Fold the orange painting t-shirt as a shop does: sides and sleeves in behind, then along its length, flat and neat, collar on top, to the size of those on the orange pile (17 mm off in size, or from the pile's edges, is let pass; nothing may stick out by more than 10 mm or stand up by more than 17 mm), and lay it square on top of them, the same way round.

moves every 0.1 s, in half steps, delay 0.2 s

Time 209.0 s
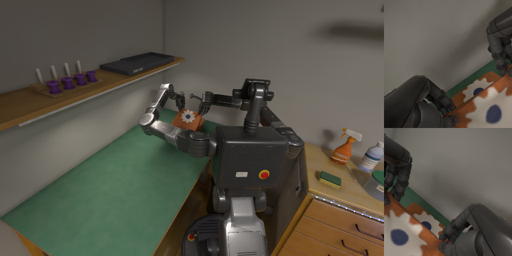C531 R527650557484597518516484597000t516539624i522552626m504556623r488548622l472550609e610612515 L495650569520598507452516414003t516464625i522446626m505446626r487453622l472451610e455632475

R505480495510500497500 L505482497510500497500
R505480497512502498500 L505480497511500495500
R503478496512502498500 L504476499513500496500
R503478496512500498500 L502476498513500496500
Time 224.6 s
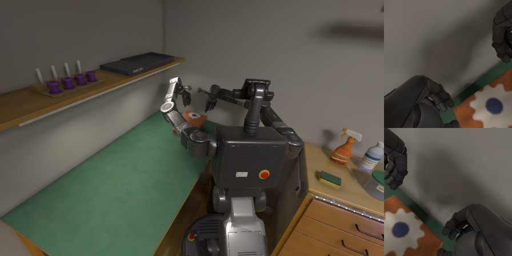C531 R540651573486599503518500598022t515528625i521565626m504566625r488566622l473568610e616612516 L501651589509599495449500414022t515472624i521435625m504435625r487434622l473432609e479622497

R503492462494500499500 L480492471495500505500
R505494464494500499500 L484492471497500506500
R504494468 L486494474497500506500
R504496474496500499500 L487496478497500504500
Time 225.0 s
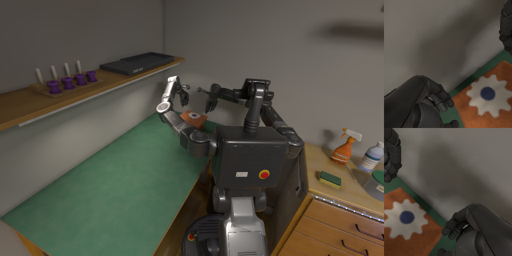C531 R541650566487599498519504598022t515528625i521565626m504566625r488566622l473568610e618611517 L497650584506600492450496414022t515472624i521435625m504435625r487434622l473432609e474622494

R503496482 L494496485
R503498492
hold
hold
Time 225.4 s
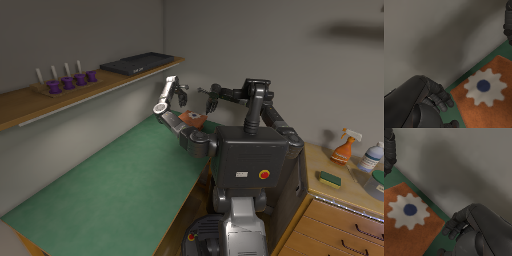C531 R541649562487599497519506598022t515528625i521565626m504566625r488566622l473568610e619610517 L495650581504600491450494414022t515472624i521435625m504435625r487434622l473432609e471623492

Lt514519500i500489500m500490500r501489500l501487500
Lt513531501i499483502m500487502r501483502l502486499
Lt513531499i499483501m501483503r501483502l503485498
Lt513527495i500485500m500483502r500483500l501486497
Lt513523492i500488499m500483500r500483499
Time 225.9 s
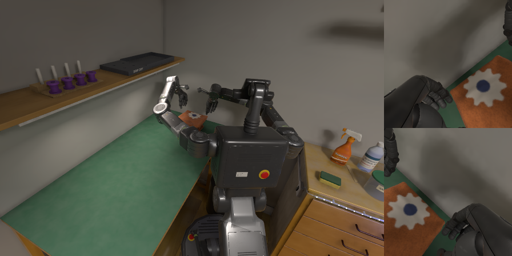C531 R541650562487599497519506598022t515528625i521565626m504566625r488566622l473568610e619610517 L495649581504599491450494414057t527494626i521421627m504424627r488421623l474420609e471622492

Lt513519491m500485499r499483498l499493499
Lt513512492i500495500m500486498r500488498l499495499
Lt514505493i500497500m500488497r500491499l499496499
Lt515501494i500497500m500493498l499495499
